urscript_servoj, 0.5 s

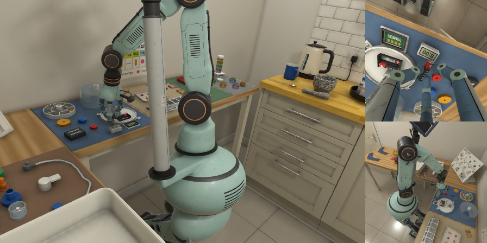R joints -41 -5 136 -19 37 -27, 241 190 63, 12 0 -99, 13 99 1, 15, tips 0 -14 149, 14 9 147, -14 9 147. Torso joints 196. Base. Camera -640 677 582, 62 -63 -47, -68 -73 10
servoj([-0.7132, -0.0831, 2.3745, -0.3319, 0.6464, -0.4761])
rq_move(228)
set_thumb([0.000, -0.014, 0.149])
set_index([0.014, 0.009, 0.147])
set_middle([-0.014, 0.009, 0.147])
set_torso([0.196])
set_base([0.000, 0.000, 0.0000])

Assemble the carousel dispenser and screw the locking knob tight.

servoj([-0.5778, -0.1315, 2.4545, -0.3980, 0.5437, 0.3327])
rq_move(254)
set_thumb([0.000, 0.001, 0.142])
set_index([0.009, -0.003, 0.142])
set_middle([-0.008, -0.003, 0.142])
